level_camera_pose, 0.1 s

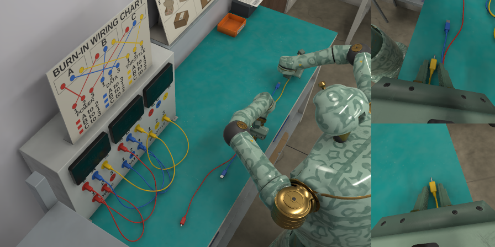R 518 1352 1384, 37 74 56, 84 -1 -54, 25. L 243 1352 928, -35 74 -58, -86 0 51, 25. Base. Camera 1369, 0 78 62, 100 0 0
R629838596537574556584499446025 L561838482465574442414500551025 B500500500

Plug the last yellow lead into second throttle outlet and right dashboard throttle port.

R629838596536574556584499446025 L561838482465574442414500552025
